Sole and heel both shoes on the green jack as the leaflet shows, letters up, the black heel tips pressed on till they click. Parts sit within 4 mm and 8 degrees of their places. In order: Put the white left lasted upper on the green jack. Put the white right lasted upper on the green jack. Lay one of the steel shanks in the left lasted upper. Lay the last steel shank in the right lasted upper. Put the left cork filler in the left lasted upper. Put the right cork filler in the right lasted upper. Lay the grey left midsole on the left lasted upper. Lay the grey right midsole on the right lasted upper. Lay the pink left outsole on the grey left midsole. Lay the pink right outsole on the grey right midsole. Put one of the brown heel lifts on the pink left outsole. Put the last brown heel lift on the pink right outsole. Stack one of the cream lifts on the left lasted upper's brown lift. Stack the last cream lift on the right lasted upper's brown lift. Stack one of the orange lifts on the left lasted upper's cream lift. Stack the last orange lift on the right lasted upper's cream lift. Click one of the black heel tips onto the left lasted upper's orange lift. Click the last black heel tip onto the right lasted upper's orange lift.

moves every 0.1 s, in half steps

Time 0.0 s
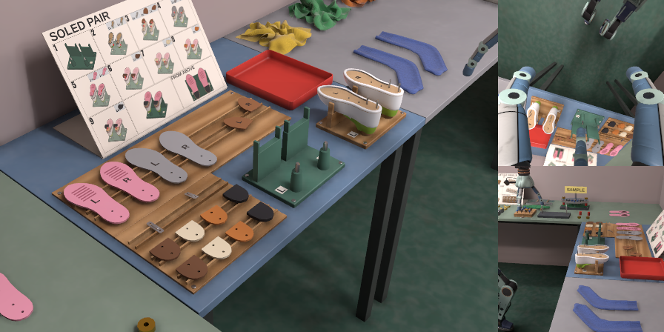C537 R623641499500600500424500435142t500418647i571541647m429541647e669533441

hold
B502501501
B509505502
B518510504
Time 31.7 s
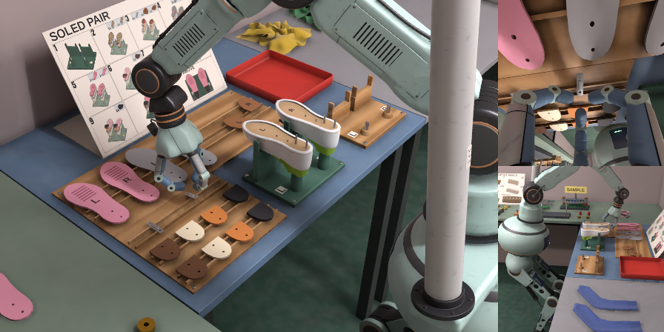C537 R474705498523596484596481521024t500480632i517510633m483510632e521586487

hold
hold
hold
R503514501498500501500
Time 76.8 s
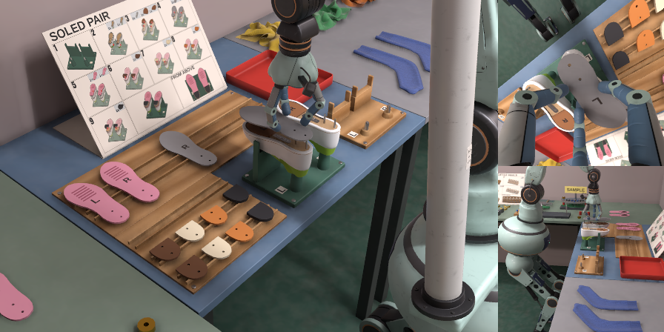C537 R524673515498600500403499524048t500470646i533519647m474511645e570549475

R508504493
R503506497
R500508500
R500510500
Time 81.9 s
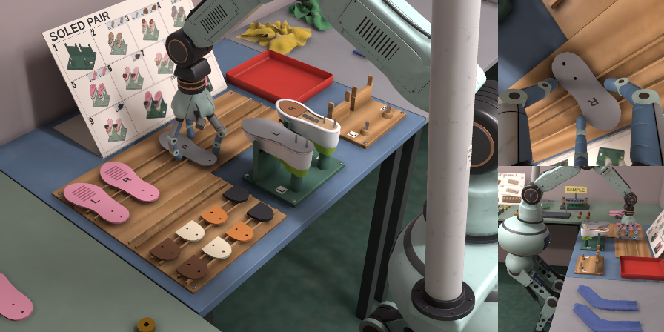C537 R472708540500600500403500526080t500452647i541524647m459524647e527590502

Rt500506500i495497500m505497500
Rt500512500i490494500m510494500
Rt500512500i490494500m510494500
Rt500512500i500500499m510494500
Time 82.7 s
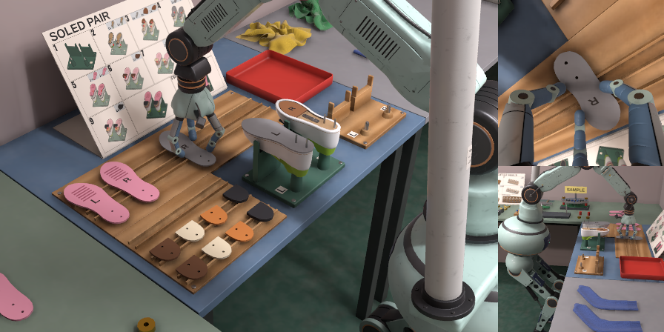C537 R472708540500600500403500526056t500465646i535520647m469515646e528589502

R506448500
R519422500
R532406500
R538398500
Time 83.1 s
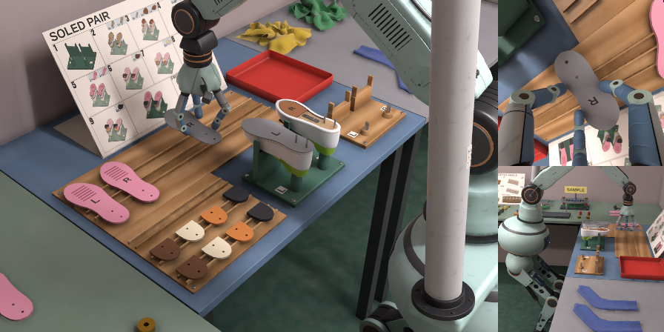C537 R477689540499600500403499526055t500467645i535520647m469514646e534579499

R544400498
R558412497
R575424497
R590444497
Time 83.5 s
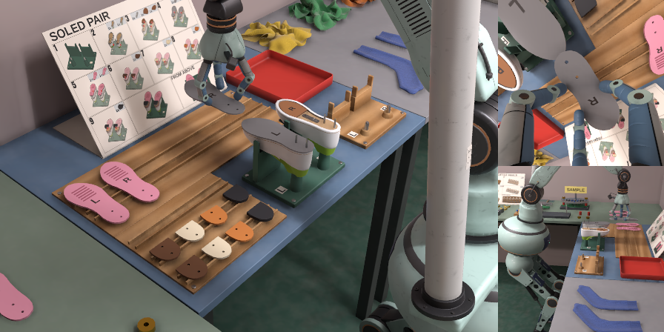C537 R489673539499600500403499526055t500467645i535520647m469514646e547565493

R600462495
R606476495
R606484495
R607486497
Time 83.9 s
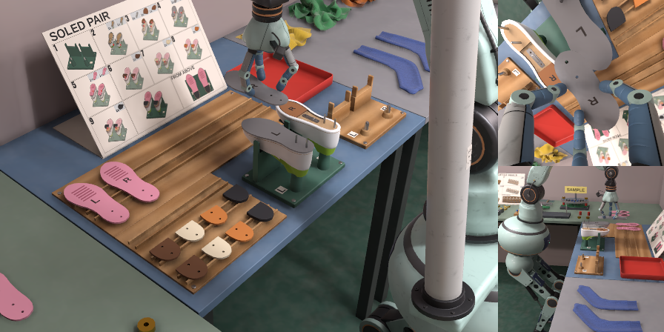C537 R511667538499600500403499526055t500467645i535520647m469514646e561555486

R602490496
R590504497
R573518498
R552530499
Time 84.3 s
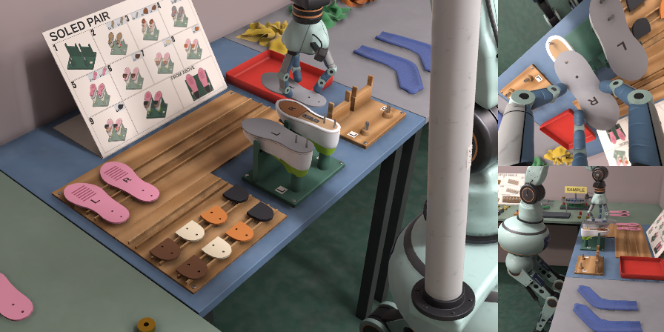C537 R531667538499600500403499526055t500467645i535520647m469514646e570551481

R534536499
R518526498
R506508500
hold
hold
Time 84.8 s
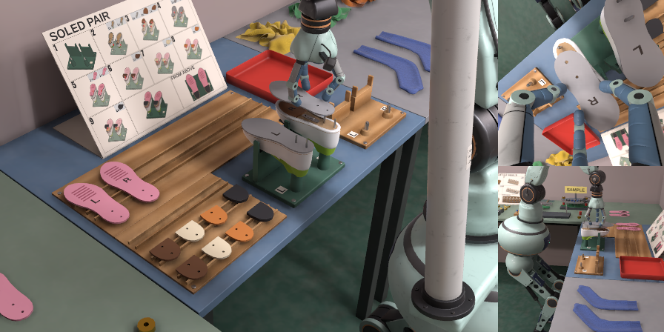C537 R535672537500600500403500526055t500467645i535520647m469514646e570551483

hold
R504502494
R509504490500498500500
R511504488500496500500
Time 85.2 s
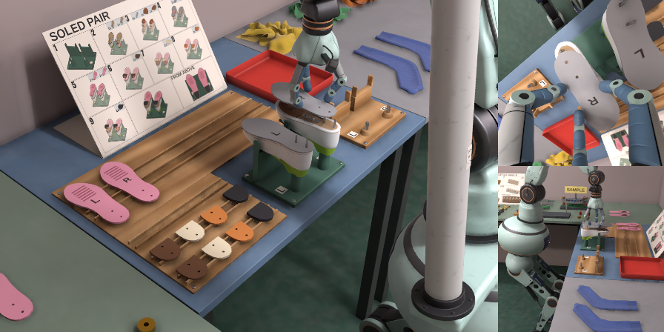C537 R536673536500600500403500525055t500467645i535520647m469514646e570551482

R511504488498496501500
R511504488498496501500
R511504490498496501500
R506504494
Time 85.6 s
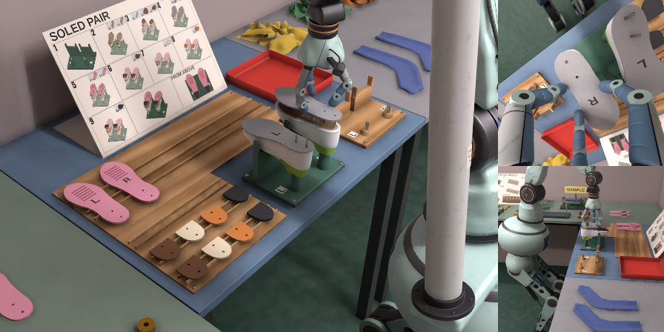C537 R539674534499600499402500522055t500467645i535520647m469514646e571550481

R502506499
R500508500
R500510500
hold
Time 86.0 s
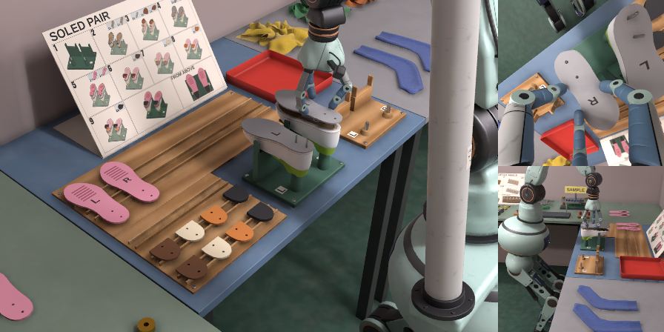C537 R539675534499600499402500522055t500467645i535520647m469514646e571551482

R500502500
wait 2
R500508500
R500518500
R500522500
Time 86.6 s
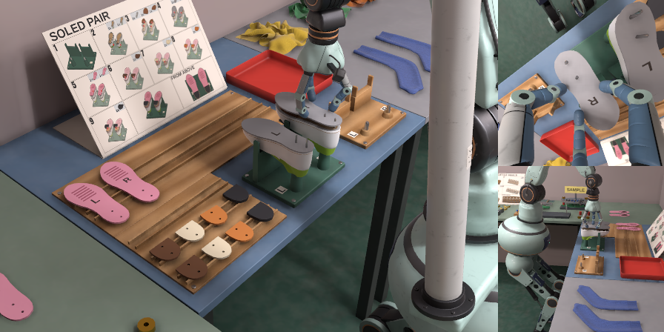C537 R539677534499600498402500522055t500467645i535520647m469514646e570551483

R500520500
R500512500t500499501i494497499m503502500
R500504500t500492501i500501500m496506501
Rt500487501i505503500m491509501
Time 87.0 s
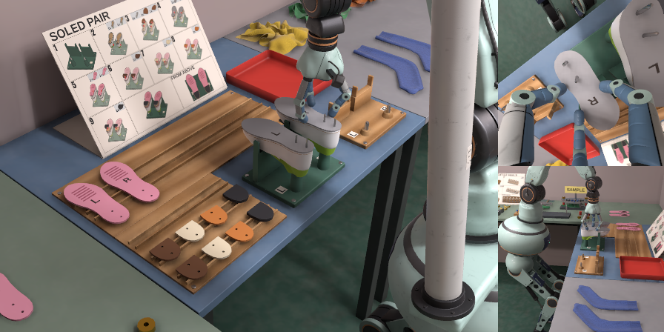C537 R539680534499600498402500522055t500467646i535520647m469514646e569552485

Ri506504500m490509500
Rm493506500
Rm497502500
hold
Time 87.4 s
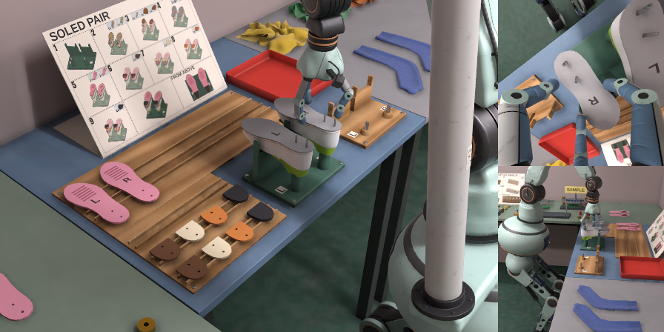C537 R539680534499600499402500522076t500454647i540523647m460523647e569552485

hold
R500498500
R500492500
R500472500
R496454499
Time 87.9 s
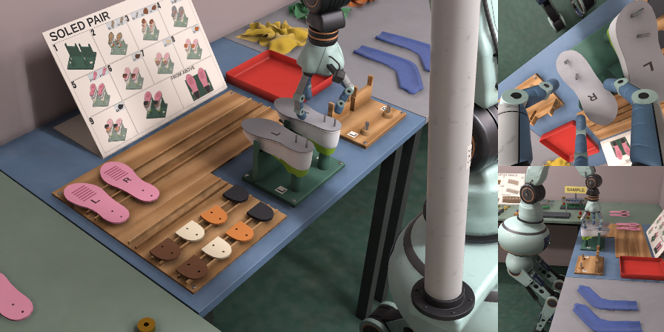C537 R539677534499600499402500522076t500454647i540523647m460523647e570551483

R485456493
R470472487
R452486483
R442494480
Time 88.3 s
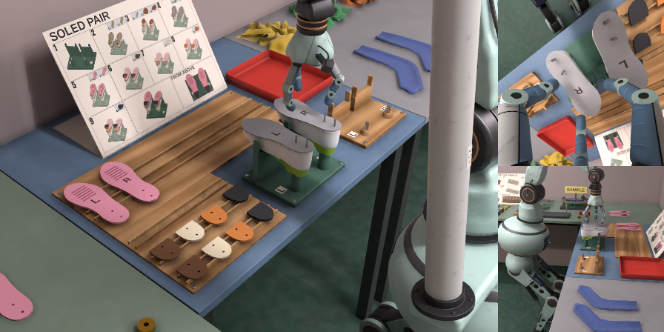C537 R531670531499600499402500522077t500454647i540523647m460523647e571550479

R434498474500500500500
R429500472
R423506472
R415510468
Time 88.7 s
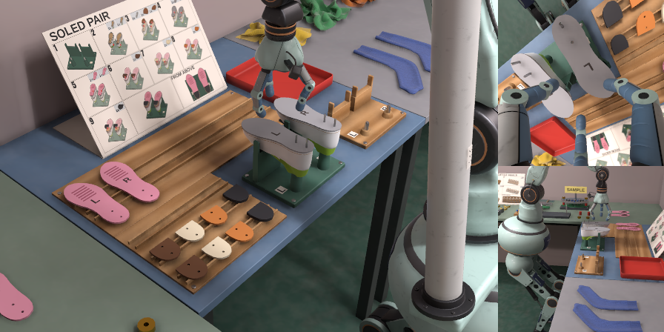C537 R515671525500600499402500522077t500454647i540523647m460523647e565552480

R407514464501502502500
R402516460
R400518460
R400522460
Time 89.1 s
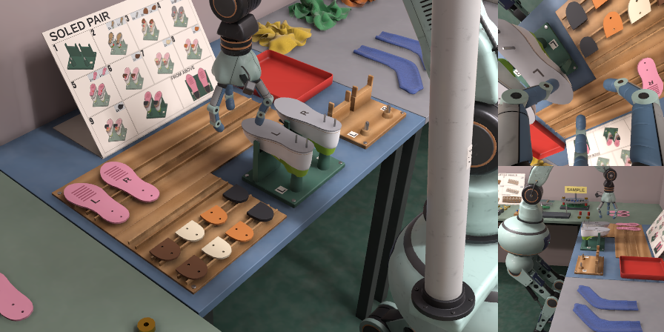C537 R494674516500600500403500523077t500454647i540523647m460523647e554557482

R400528462
R402532462500502500500
R403538464
R403542464
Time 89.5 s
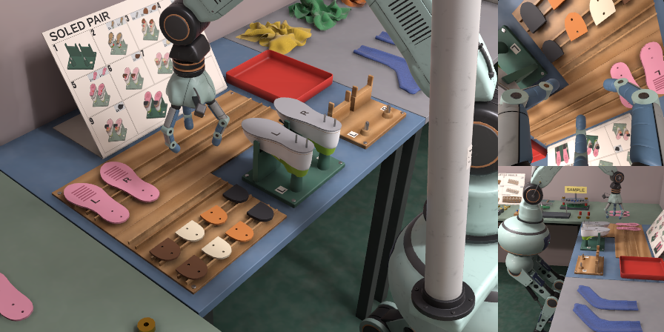C537 R475681509501600500403501524077t500454647i540523647m460523647e539566483

R407544464
R407544464
R405544465501502502500
R405546465
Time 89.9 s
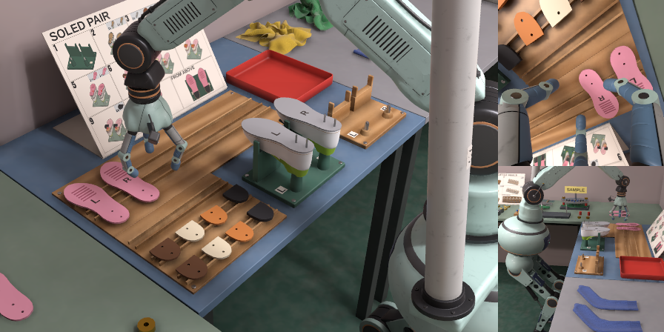C537 R452691500501600500403501525077t500454647i540523647m460523647e524580481

R407546464
R411544467
R423538472
R440528478501502504500
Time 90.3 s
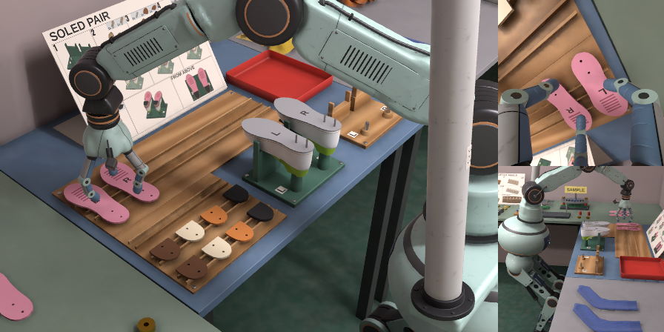C537 R434700493501600500403501525077t500454647i540523647m460523647e511598478

R466516488
hold
R499500503
hold
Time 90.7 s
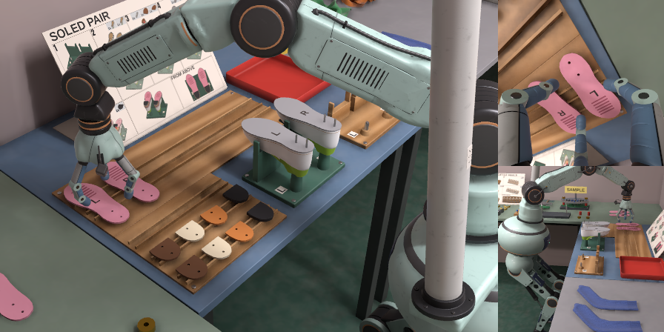C537 R432701492500600500403500526077t500454647i540523647m460523647e509602477

hold
R499516503
R497530503
R497534503
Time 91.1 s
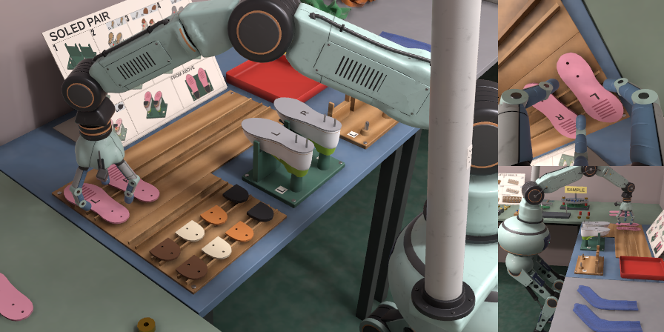C537 R431705493500600500403500526077t500454647i540523647m460523647e508604477

R498526501
R500516500
hold
hold
Rt500506500i495497500m505497500
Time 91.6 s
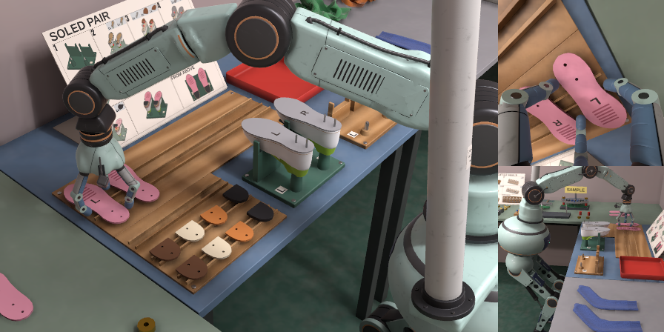C537 R431708493500600500403500526077t500454647i540523647m460523647e507607477

Rt500512500i490494500m510494500
Rt500512500i490494500m511494500
Rt500512500m511494500
Rt500502499i497498499m502499499
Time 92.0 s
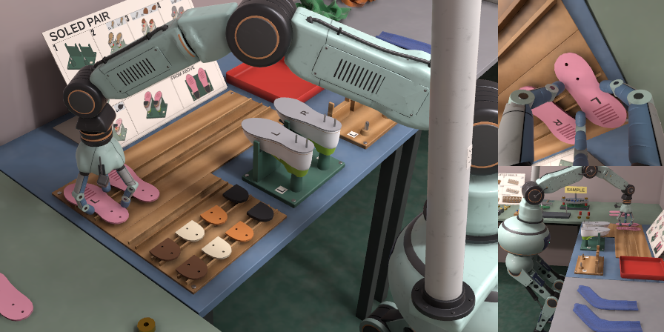C537 R431708493500600500403500526061t500463647i535520647m467518647e507606477

Rt500503498i493496498m505498498
R500500500
R503484501t500507499i490494498m508497498
R510466503
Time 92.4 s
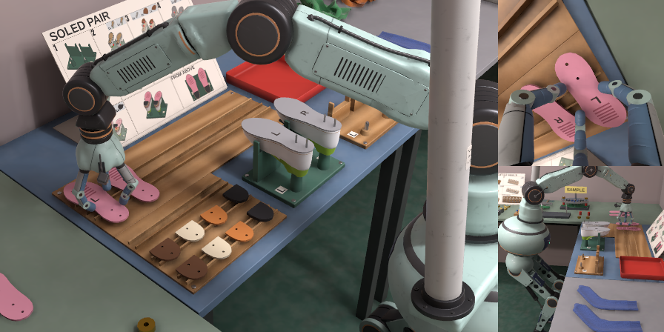C537 R431707493500600500403500526054t500466646i533519646m470516646e508605477

R535456509m506498499
R563454518t500503499
R583454526
R595454529
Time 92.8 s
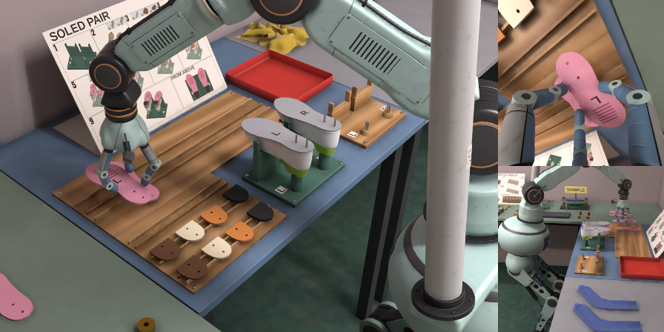C537 R446696497499600501403499526051t500469646i533519647m471514646e516590479

R599454529
R601454529499502498500
R601456529
R601456529
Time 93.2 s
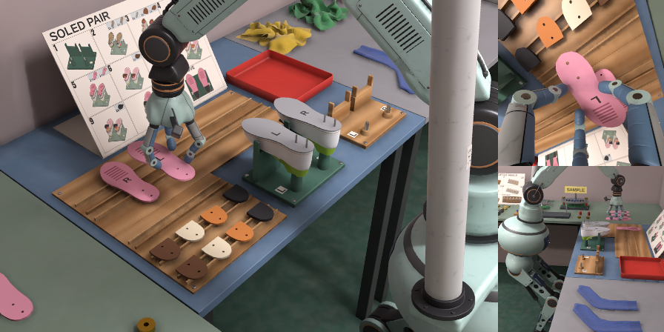C537 R468686503499600500404499526051t500469646i533519647m471514646e532572481

R599456529
R599456529
R601460529
R601460531
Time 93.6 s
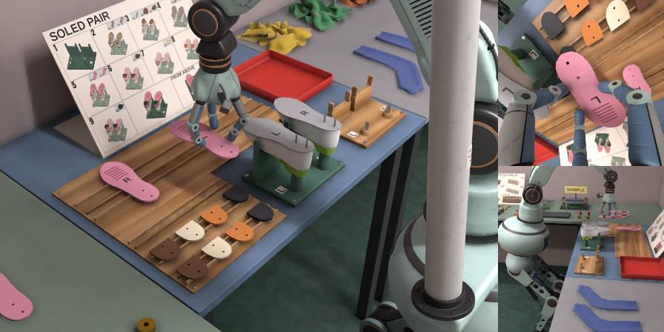C537 R489677509499600500404499526051t500469646i533519647m471514646e548560481

R601462531
R603466530
R601476531
R597484530
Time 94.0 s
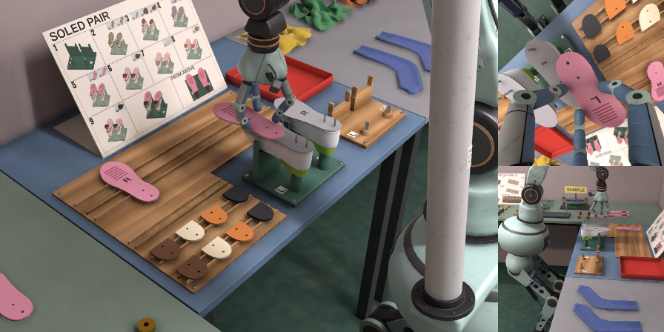C537 R511671516499600500404499526051t500469646i533519647m471514646e564552478

R571500522
R543510513
R517510507
R503504503499502498500
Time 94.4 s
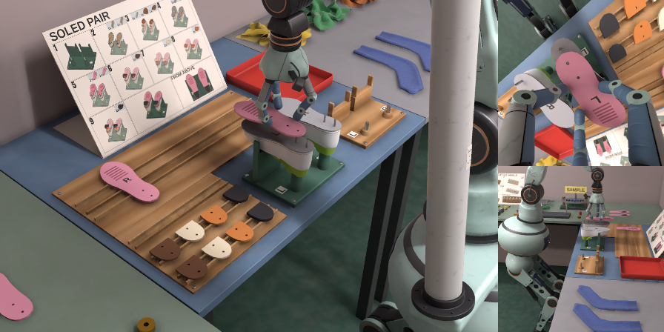C537 R519672518500600500404500527051t500469646i533519647m471513646e568550477

hold
hold
hold
R505500496500498500500
R512502492
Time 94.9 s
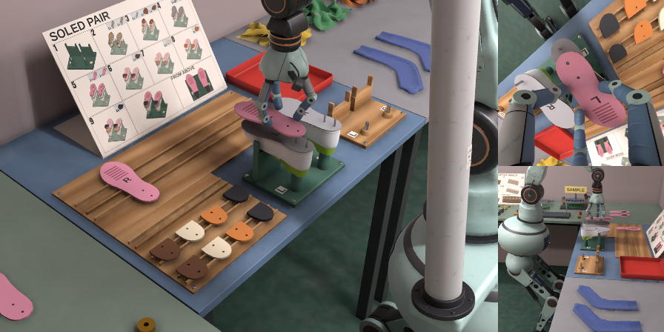C537 R520672518500600500404500527051t500469646i533519647m471514646e568550477

R515504488500498500500
R513504489500496500500
R511502490
R511502490501498502500
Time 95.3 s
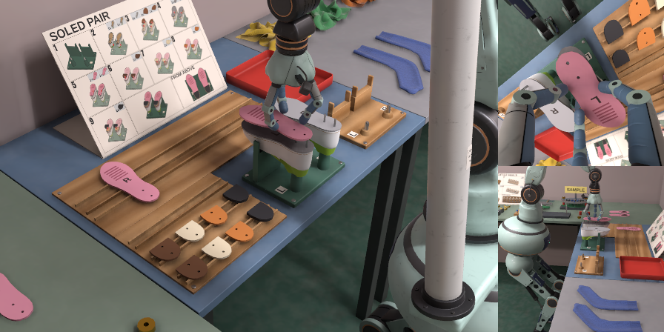C537 R522673516500600500403500525051t500469646i533519647m471514646e570549475

R508504493
R503506497
R500508500
R498510501
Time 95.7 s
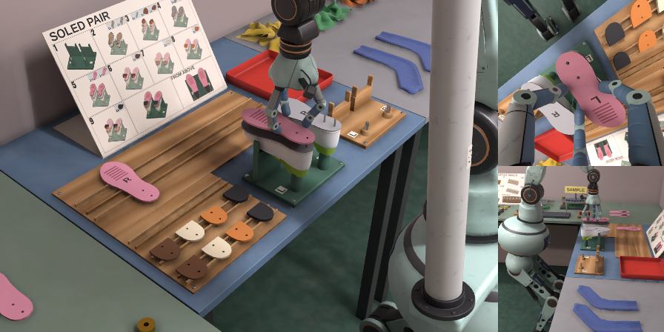C537 R524674515499600500403499524051t500469646i533519647m471514646e570549475

R500506500
hold
hold
hold
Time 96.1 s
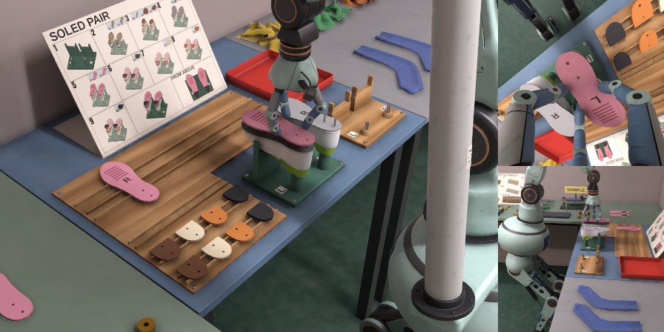C537 R524675515499600500403499524051t500469646i533519647m471513646e570549475

R500508500
R500514500
R500518500
R500516500
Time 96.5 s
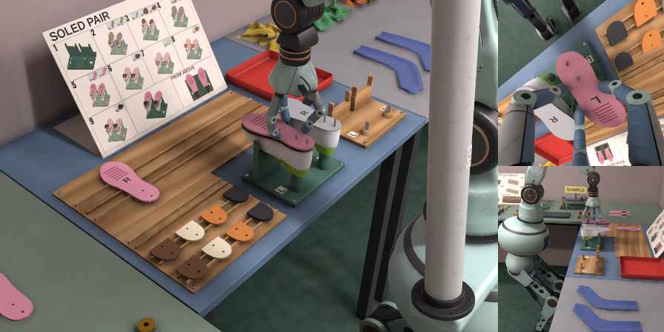C537 R524678515499600500403499524051t500469646i533519647m471513646e568550477

R500510500t500498500i495497499m501502500
Rt500492501i501500500m495506501
Rt500488501i505503500m491508501
Rt500489501i506503500m491508501
